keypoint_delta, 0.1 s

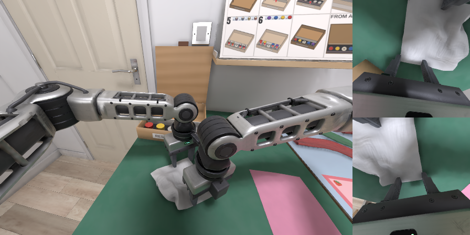R 75 352 155, 1 100 0, 90 0 43, 54. L 22 351 266, 1 100 1, -91 1 -42, 54. Base. Head 3 33. Camera 365, 0 55 84, 100 0 0

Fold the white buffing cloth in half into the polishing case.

R500503500500500500500500500 L500505500 B500500500 E500500
